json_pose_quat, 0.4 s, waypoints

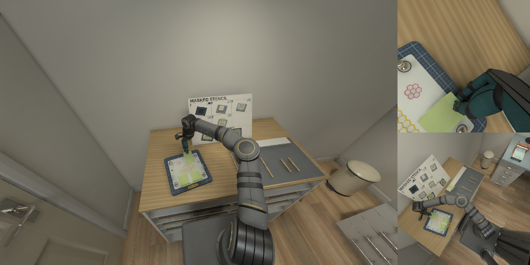R 534 128 35, -53 -7 -84, 81 26 -53, 0, tips 13 35 104, 17 44 105, 3 43 105. Base. Camera 22 145 660, 73 -13 -68, -17 -99 0
{"arm": {"position": [0.534, 0.128, 0.035], "rotation": [0.200, -0.575, -0.769, 0.195], "gripper": 0.000, "thumb": [0.013, 0.035, 0.104], "index": [0.017, 0.044, 0.105], "middle": [0.003, 0.043, 0.105]}, "base": [0.000, 0.000, 0.000]}

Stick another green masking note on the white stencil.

{"arm": {"position": [0.536, 0.128, 0.024], "rotation": [0.200, -0.576, -0.768, 0.195], "thumb": [0.013, 0.039, 0.103], "index": [0.017, 0.040, 0.103], "middle": [0.004, 0.041, 0.104]}}
